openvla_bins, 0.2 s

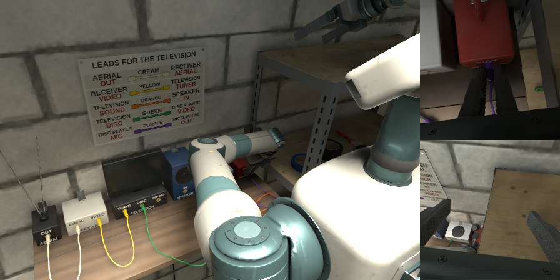R 326 -325 927, -53 16 83, 82 -14 55, 128. L 166 139 1268, -24 55 80, 88 -23 42, 13. Base. Camera 817, 3 -85 -52

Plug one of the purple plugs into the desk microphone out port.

128 128 128 128 128 128 255 129 128 128 131 128 128 58 128 128 128
